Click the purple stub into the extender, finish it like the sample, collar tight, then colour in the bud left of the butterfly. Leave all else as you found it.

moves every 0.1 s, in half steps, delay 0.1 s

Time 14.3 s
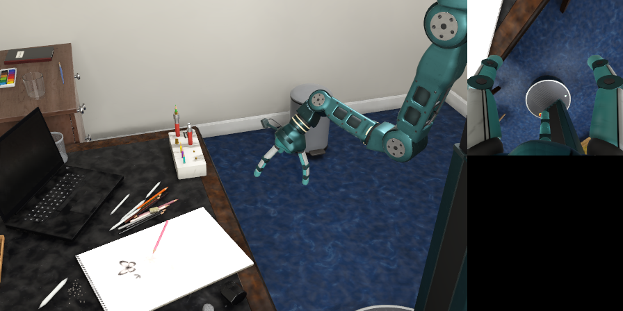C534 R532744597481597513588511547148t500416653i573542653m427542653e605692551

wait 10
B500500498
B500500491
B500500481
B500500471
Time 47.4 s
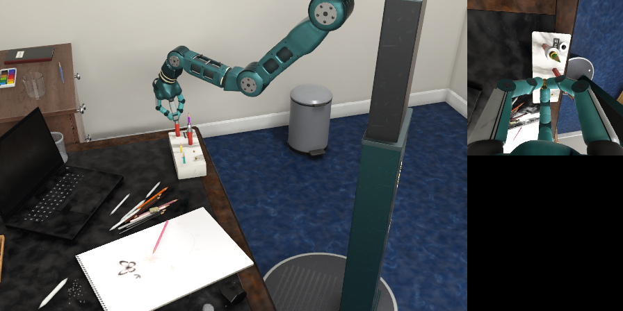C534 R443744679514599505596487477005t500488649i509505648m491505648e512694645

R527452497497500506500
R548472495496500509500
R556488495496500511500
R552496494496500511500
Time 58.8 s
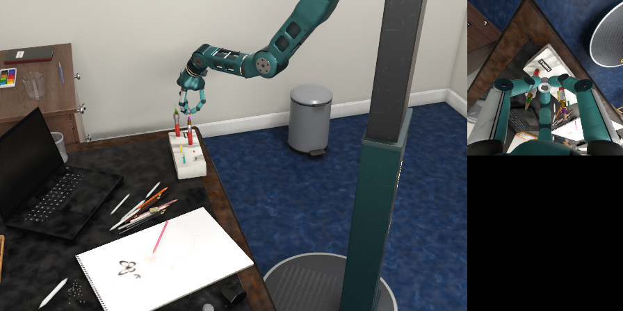C534 R454748696487599492553500415015t500483650i513508650m486508649e525680648

R500496500
R500482500
R500466498
R501452496
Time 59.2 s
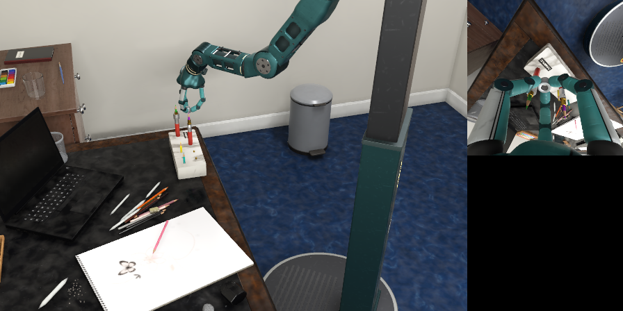C534 R454746696487599492553500415015t500483650i513508650m486508649e525680648

R502446492
R503452476
R504466458
R507484444
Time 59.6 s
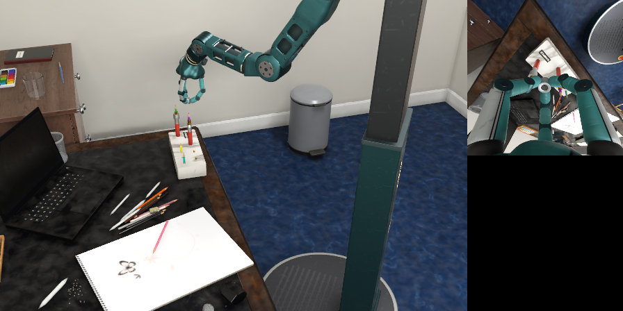C534 R455735692487599492553501415015t500483650i513508650m486508649e527681646

R506494440
R505500444
R505500454
R503500474498500500500
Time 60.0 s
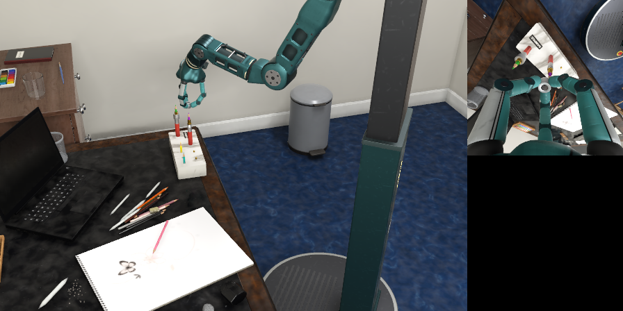C534 R456734680487599492553501415015t500483650i513508650m486508649e531685639

hold
hold
hold
R500508500505500493500
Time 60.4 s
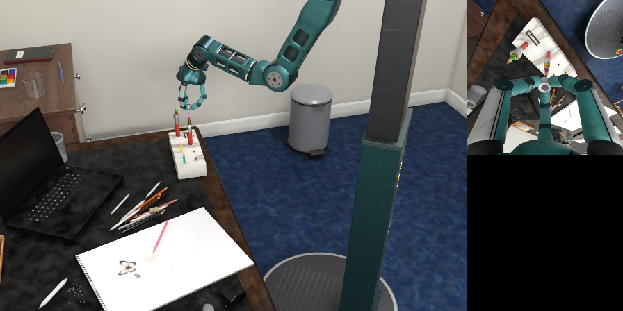C534 R456734678487599492553500415015t500483650i513508650m486508649e532686638

R498518500513500488500
R498522500
R500524500
R502528500
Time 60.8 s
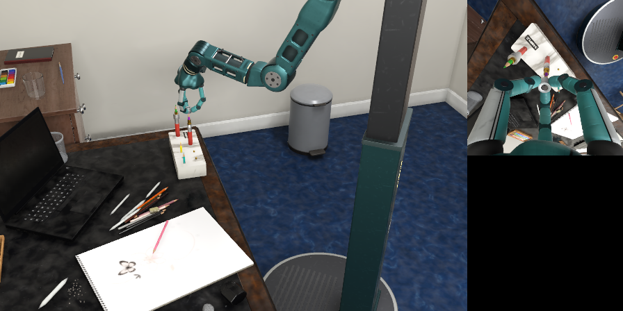C534 R456738678492600497553502415015t500483650i513508650m486508649e530685637

R500528500
R500526500502500500500
R500524500
R500520498
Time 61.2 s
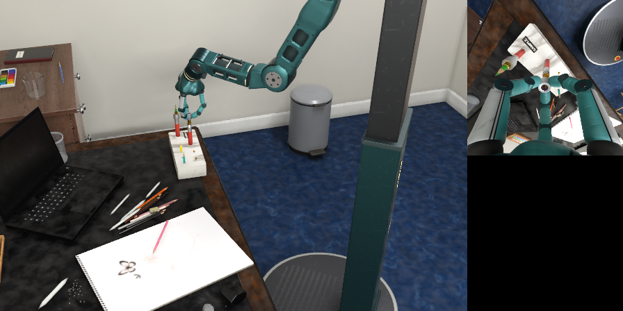C534 R456744678492600498553502415015t500483650i513508650m486508649e530685637

R500514500
R500508500
hold
hold
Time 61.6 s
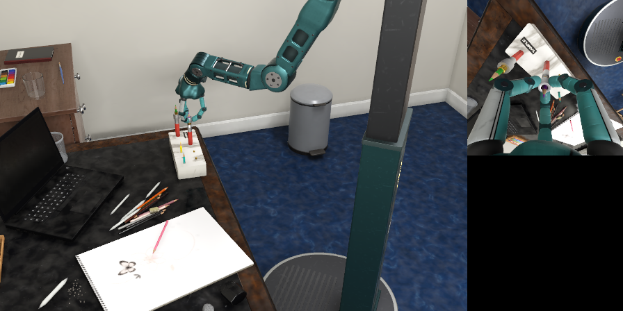C534 R456747678492600498553502415015t500483650i513508650m486508649e530686637

hold
R498502498
hold
R498504498
R500506500
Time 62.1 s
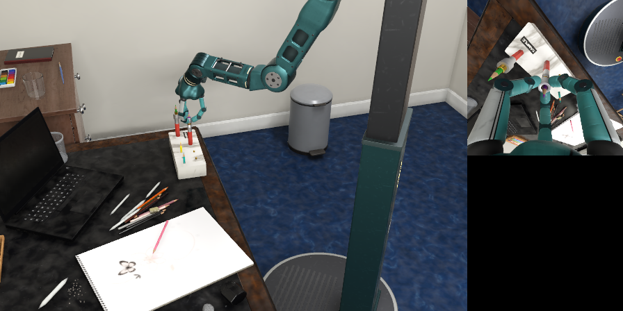C534 R456747678492600498553502415015t500483650i513508650m486508649e530685637

R500508500
hold
hold
R502498500
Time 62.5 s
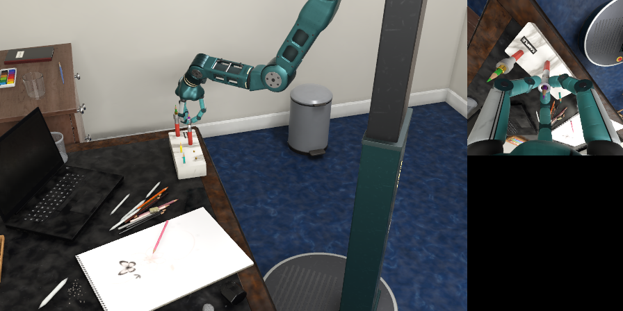C534 R456748678492600498553503415015t500483650i513508649m486508649e530685637

R502494500
R500494500
R500496500
R500500500
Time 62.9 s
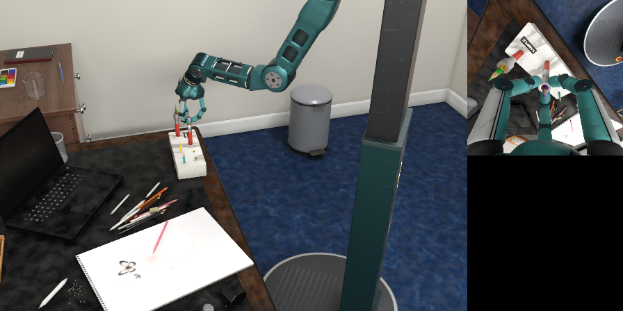C534 R456747678492600498553502415015t500483650i513508650m486508649e530686637

R500504500
R500506500
R500506500
R500504500
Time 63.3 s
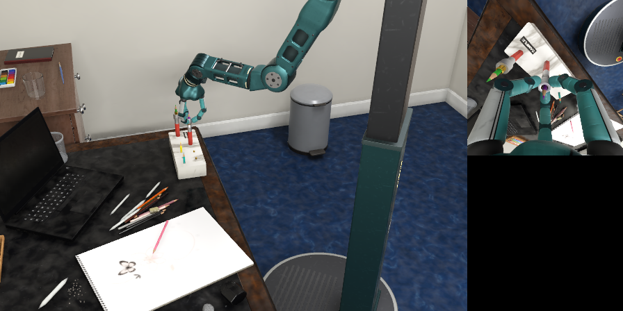C534 R456748678492600498553502415015t500483650i513508649m486508649e530685637

hold
Rt500518490m520489488
hold
hold
R500498500
